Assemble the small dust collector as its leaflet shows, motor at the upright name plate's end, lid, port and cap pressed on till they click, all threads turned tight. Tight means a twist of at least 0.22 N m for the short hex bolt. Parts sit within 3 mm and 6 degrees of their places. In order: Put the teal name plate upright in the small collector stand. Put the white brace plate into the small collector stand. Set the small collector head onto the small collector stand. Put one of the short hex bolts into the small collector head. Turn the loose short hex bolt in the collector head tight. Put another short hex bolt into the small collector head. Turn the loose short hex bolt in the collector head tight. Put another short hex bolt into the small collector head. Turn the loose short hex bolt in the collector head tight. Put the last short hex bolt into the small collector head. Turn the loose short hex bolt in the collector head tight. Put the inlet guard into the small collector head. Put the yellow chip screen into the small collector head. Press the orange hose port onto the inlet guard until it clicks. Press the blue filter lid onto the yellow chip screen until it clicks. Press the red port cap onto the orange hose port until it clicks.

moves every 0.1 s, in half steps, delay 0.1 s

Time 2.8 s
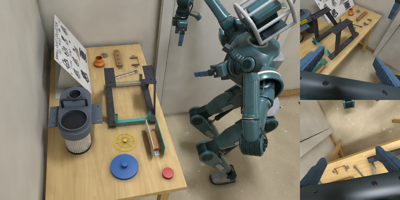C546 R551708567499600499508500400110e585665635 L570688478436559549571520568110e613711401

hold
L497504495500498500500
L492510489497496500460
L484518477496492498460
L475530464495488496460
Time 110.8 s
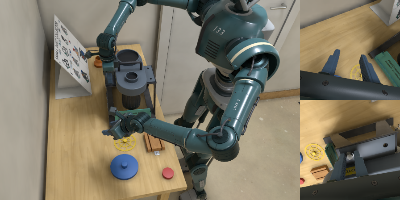C546 R467718487503600502476499597019e496641551 L472727425440569539554499584045e565663365

R500500500496392498500
R500500500496394498500
R500500500495394496500
R500500500495394496500
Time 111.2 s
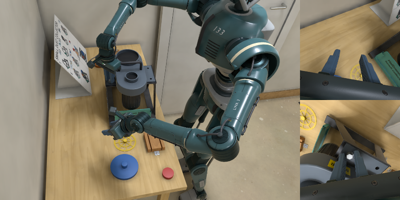C546 R467718487504600503419501558019e496643552 L472727425440569539554499584045e565663365

R498500501495394496500
R500500500498394497500e499500498
R500500500496394498500
R500500500495394496500
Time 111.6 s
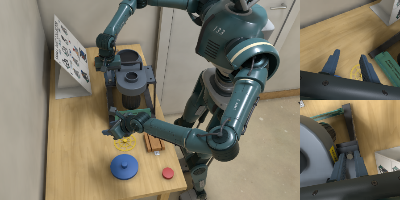C546 R467718487504600503404504472019e496644552 L472727425440569539554499584045e565663365

R500500500497394495500
R500500500496394498500
R500500500496394498500
R498500501497392495500e500496500
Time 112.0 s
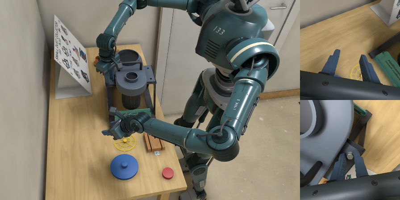C546 R467718487503600503445504417019e496645552 L472727425440569539554499584045e565663365

R500500500497394495500
R499500498496394498500
R500500500496396498500
R500500500498416497500
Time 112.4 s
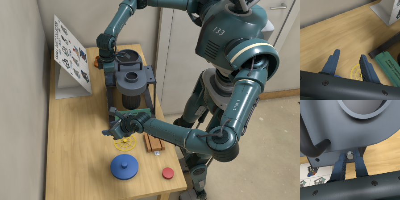C546 R466718487503600503532502405019e496645552 L472727425440569539554499584045e566663365

R500500500498440497481
R500500500499468498500
R501500502500490500500
hold
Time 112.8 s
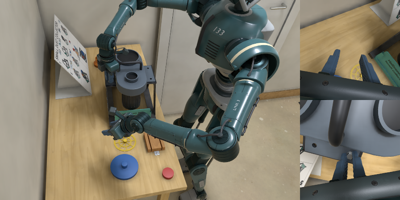C546 R467718487503600503564500423012e496646552 L472727425440569539554499584045e566663365

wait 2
R500500503500504500500
R500500503501522502500
R500500503503546500500
R500500503504574502500
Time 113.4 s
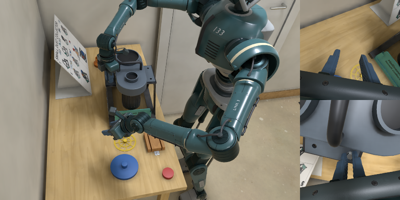C546 R467718487503600503563500422012e496646552 L472727425440569539554499584045e566663365

R500500503505594504500
R500500503505602504500e498490494
R501500502505604504500
R501500502505604504500
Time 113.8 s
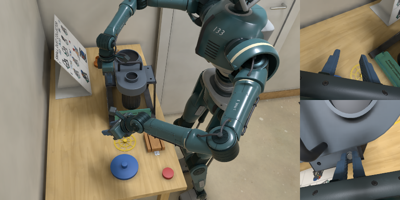C546 R467718487503600503500503400012e496645552 L472727425440569539554499584045e565663365

R501500502507602503500
R501500502506602501500
R500500500504602502500
R500500500505602504500
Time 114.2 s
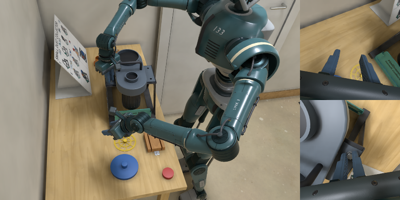C546 R467718487504600503430505429012e496645552 L472727425440569539554499584045e565663365

R500500500505604504500
R500500500505604504500e500490497 Le500502500
R500500500504602502500
R500500500505602504500
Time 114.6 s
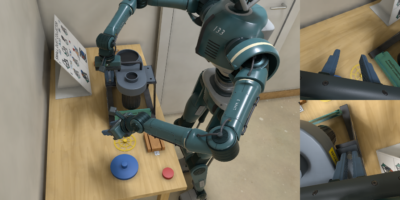C546 R467719487504600502400504499012e496644552 L472727425440569539554499584045e565663365

R500500500505604504500
R500500500505604504500
R498500501504604502500
R498500501505602504500e499492496
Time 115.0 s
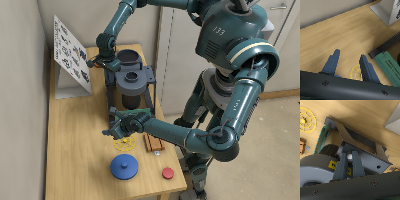C546 R467719487504600502428501570012e496643552 L472727425440569539554499584045e566663365

R498500501505598504500
R498500501505580504500
R498500501502558503500
R498500501502532503500
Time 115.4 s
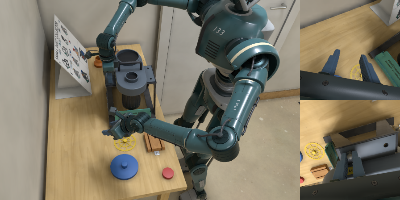C546 R467719487504600501491499600012e496642552 L472727425440569539554499584045e566663365

hold
hold
R498500501502504499500
R498500501503512500500
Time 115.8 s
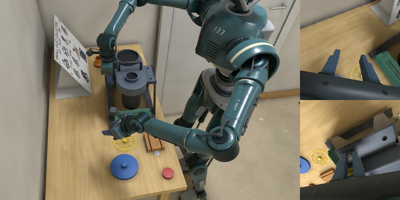C546 R467719487503600501505499600012e496642552 L472727425440569539554499584045e566663365

R498500501501520502500
R498500501501524502500
R498500501501526502500
R498500501501526502500
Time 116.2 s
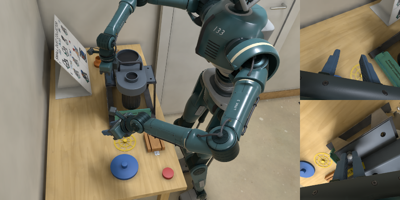C546 R467719487503600501519498598012e496642552 L472727425440569539554499584045e566663365

R498500501503526500500
R498500501503526500500
R498500501504526502500
R498500501504528502500
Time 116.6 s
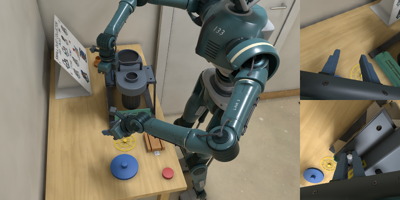C546 R467719487504600501538498592012e496642552 L472727425440569539554499584045e566663365

R498500501501528502500e500488497
R498500501501526502500
R498500501503526500500
R498500501503528500500
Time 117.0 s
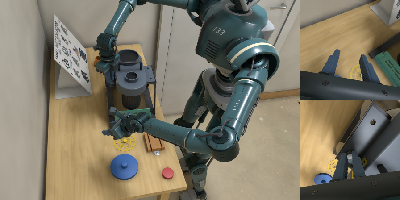C546 R467719487503600501556497583012e496640551 L472727425440569539554499584045e566663365

R498500501503528500500
R498500501501528502500
R498500501501522502500
R498500501501514502500
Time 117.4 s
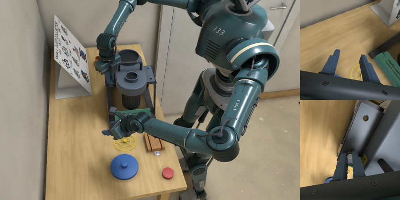C546 R467719487503600501571497570012e496640551 L472727425440569539554499584045e566663365

R498500501503510500500
R500500500500498500500
hold
hold
